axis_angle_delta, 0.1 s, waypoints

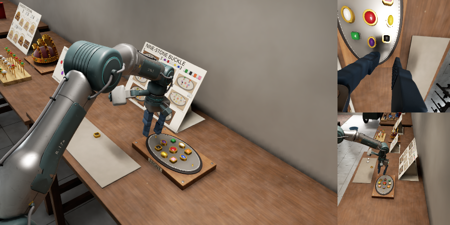R 660 121 92, -15 8 -98, -90 41 17, 35. Base. Camera -77 -452 785, 71 46 -54, 58 -81 7

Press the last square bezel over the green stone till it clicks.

position: -2.9 7.9 -0.3; rotation: -0.01 0.00 1.00 18.4
base: 0.1 -0.1 0.0
